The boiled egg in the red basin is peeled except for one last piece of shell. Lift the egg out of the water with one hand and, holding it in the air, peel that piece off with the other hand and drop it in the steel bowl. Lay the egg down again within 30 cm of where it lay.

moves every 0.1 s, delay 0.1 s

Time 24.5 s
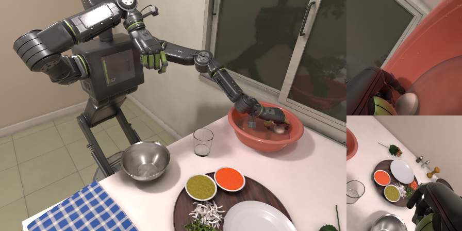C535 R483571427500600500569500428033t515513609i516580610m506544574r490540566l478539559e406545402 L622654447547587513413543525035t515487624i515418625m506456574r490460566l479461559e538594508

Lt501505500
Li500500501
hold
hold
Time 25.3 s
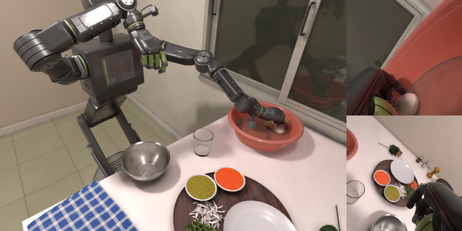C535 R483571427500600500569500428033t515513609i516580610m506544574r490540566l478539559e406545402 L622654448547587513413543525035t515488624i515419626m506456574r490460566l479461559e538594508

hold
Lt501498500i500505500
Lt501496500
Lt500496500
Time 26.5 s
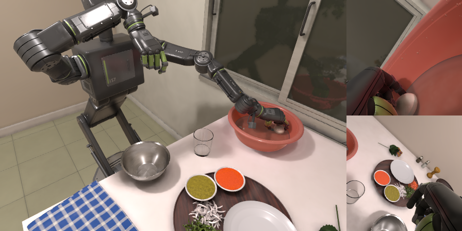C535 R484571427500600500569500428033t515513609i516580610m506544574r490540566l478539559e406545402 L622654448547587513413543525027t515482624i515424625m506456574r490460565l479461559e538595507

hold
hold
Lt501501500
hold
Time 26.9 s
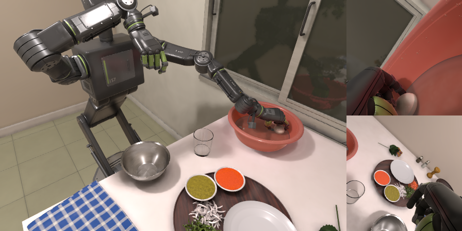C535 R484571427500600500569500428033t515513609i516580610m506544574r490540566l478539559e406545402 L622655447547587513413543525027t515482624i515423625m506456574r490460566l479461559e538595507

L499499500i500501500
hold
hold
Lt501496500i500505500
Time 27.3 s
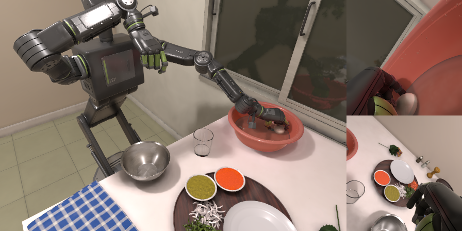C535 R483571427500600500569500428033t515513609i516580610m506544574r490540566l478539559e406545402 L622654447547587513413543525027t515482624i515424625m506456574r490460566l479461559e537595507

Lt501500500
Lt500496500i500504500
Lt501490499i501509499m500500498r500500498l500499498
Lt502485497i502515497m500500497r500500497l501500497
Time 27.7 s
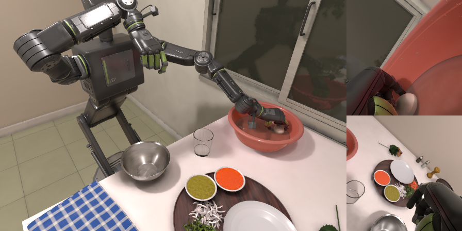C535 R483571427500600500569500428033t515513609i516580610m506544574r490540566l478539559e406545402 L622655447547587513413543525026t514481624i515425626m506456574r490460566l479461559e537595507

Li501514497m500500497r500500497l501500497
Lt501491499i501509499m500500497r500500497l501500497
Lt500493499i500508499m500500497r500500497
Li501508499m500500497r500500497l500500498
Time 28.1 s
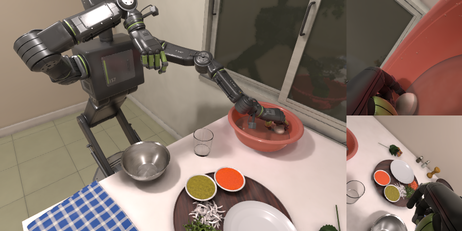C535 R484571427500600500569500428033t515513609i516580610m506544574r490540566l478539559e406545402 L622655447547587513413543525024t515480624i515425626m506456569r490460561l479461555e537595507

L499497501m500500497l500499498
L499496501m500500497r500499498
L498494500
L496492500
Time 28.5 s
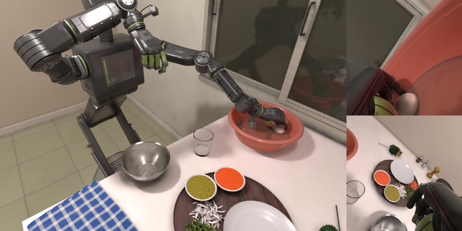C535 R484571427500600500569500428033t515513609i516580610m506544574r490540566l478539559e406545402 L622654447547587513413543525025t515480624i515425626m506456566r490460559l479460553e538595507

L494488500
L494485501r499499499
L494484501
L493486500
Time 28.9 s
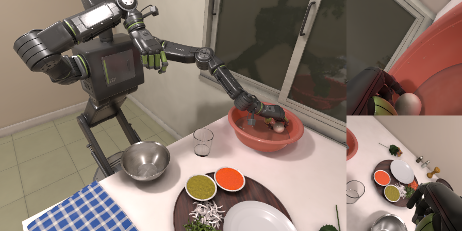C535 R484571427500600500569500428033t515513609i516580610m506544574r490540566l478539559e406545402 L620649447547587513413543525025t515480624i515425626m506456566r490459558l479460553e539590510

L495490500
hold
hold
hold
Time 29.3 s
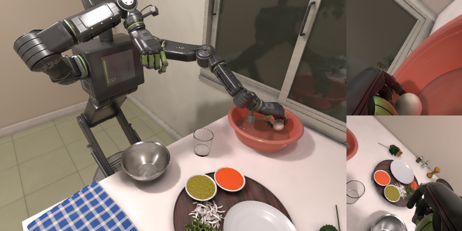C535 R484571427500600500569500428033t515513609i516580610m506544574r490540566l478539559e406545402 L619647447547587513413543525025t515480624i515425626m506456565r490459558l479460553e540589511

R503502500502500499500 L497495500
R509505500504501497500 L495490501499502501500
R516508500507501495500 L493485501498505502500
R523511501509501494500 L491482502498508504500t501492499r500499499
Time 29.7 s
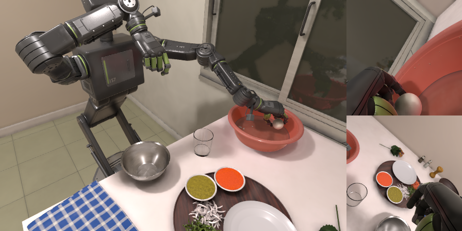C535 R488573427504600506569502427033t515513609i516580610m506544574r490540566l478539559e408548401 L617643447546588510414542528025t515480624i515425626m506456565r490459558l479460553e541586515

R527514501511501493500 L489481501497510505500t501490498i501510498m500499499l500499499
R527515501511502492500 L489483501496512506500t501489498i501512498m500499498r500499498e505484526
R527515500511502492500 L488485501496515507500t501487498i502513498r500499498l500499498e505487527
R527515500511501492500 L488486502495516508500t501485497i502514497e504489527
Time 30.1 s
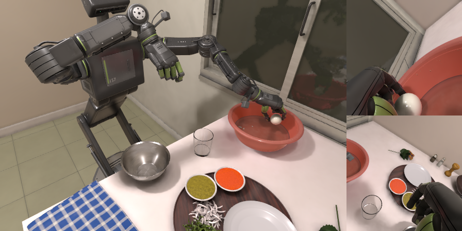C535 R500579428514597520567506426033t515513609i516580610m506544574r490540566l478539559e411553399 L614637447540592500416537539025t515480624i515426625m506455564r490458557l478459552e543580523

R527515500512502492500 L489488501495516508500t501484497i502515497m500500499e502492525
R527515501512502492500 L489488501495516508500
R527516501511501492500 L489487500495516508500
R527516500511502492500 L489487500495517508500
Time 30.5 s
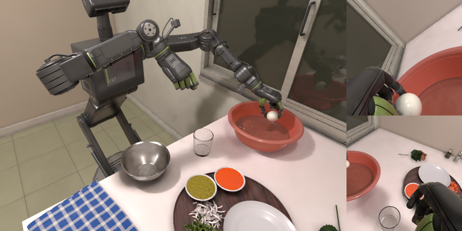C535 R515587429526588539567512427033t515513609i516580610m506544574r490540566l478539559e418564397 L608632447525595483425530559025t515480624i516426625m507455563r490457556l478458551e545576537

R527515500511502492500 L489487500494517508500
R527515500511502492500 L490487501494516507500
R527516501511502492500 L490488501495516507500
R527516501512502492500 L489489500495516507500
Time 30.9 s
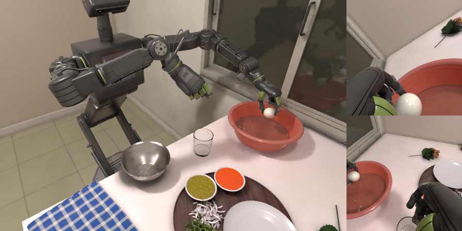C535 R528594430537577552567517428033t515513609i516580610m506544574r490540566l478539559e423574397 L603627446508595471439528574025t515480624i516426625m507455563r490457556l478458551e545578543

R527516501512501493500 L486491501493516506500
R527516500511501493500 L485493502491515503500
R527516501511502492500 L485496504488514500500
R527516502511502492500 L483498506486512499500
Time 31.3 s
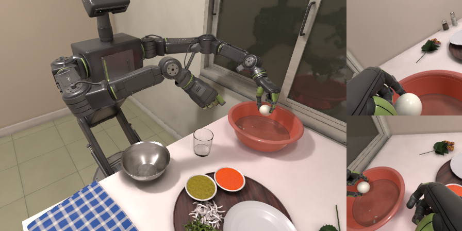C535 R541601430545562564568523430033t515513609i516580610m506544574r490540566l478539559e429585399 L598624447495590457455536582025t515480624i516426625m507455563r490457556l478458551e545587548

R528516501512502492500 L483498507486512498500
R528516501512502492500 L484498506486512497500
R527516502511502492500 L484499505485512498500
R526516503510502493500 L483499505485512498500
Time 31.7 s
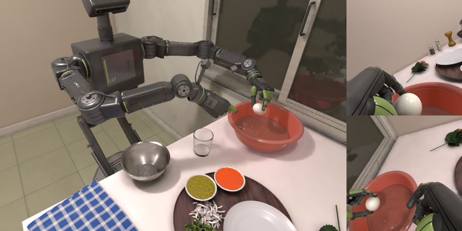C535 R553607431552546572569527433033t515513609i516580610m506544574r490540566l478539559e434593403 L592623449490581442469553579025t515480624i516426625m507455563r490457556l478458551e544595554

R522514505508502495500 L483498505485512498500e494532501
R518512509505501496500 L484498505485512498500e493534496
R513510512503501497500 L484499505485512498500e492533492
R511508514501501499500 L484498505485512497500e492530489
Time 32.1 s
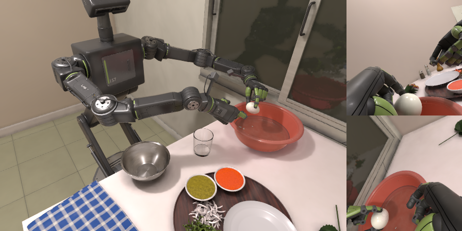C535 R563613434556535575570529435033t515513609i516580610m506544574r490540566l478539559e441600410 L585623451481566428484571569025t515480624i516426625m507455563r490457556l478458551e542608556

R510509515e512497513 L485498504486511498500e492527486
R509508515e512493512 L486498504487510498500e493523484
R508507514e511493512 L488499503490508498500e496515485
R508507514e511494513 L492499502493506499500e497509488
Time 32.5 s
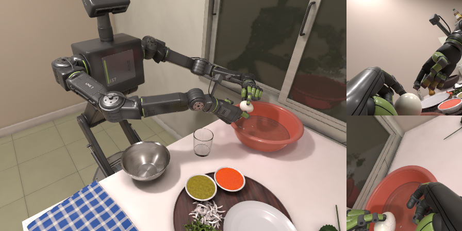C535 R569617441557534575569530434033t515513609i516580610m506544574r490540566l478539559e447599416 L579622453470550419498585553025t515480624i516426625m507455563r490457556l478458551e538622551

R506505511e510496511 L495498501e499504492
R503503507e508499509
Re505499505
R498499501
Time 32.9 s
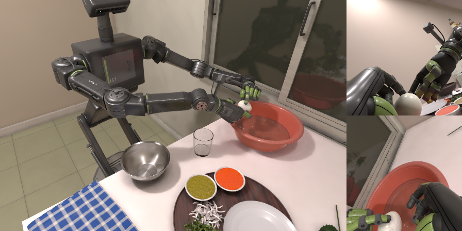C535 R571620445557534575569530434033t515513609i516580610m506544574r490540566l478539559e450598419 L578622453468548418499586551025t515480624i516426625m507455563r490457556l478458551e537623549

hold
hold
hold
hold
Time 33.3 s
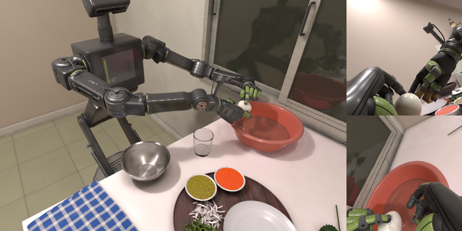C535 R571620445557534575569530434033t515513609i516580610m506544574r490540566l478539559e450598419 L578622453468548418499586551025t515480624i516426625m507455563r490457556l478458551e537623549

hold
R497498501
hold
hold
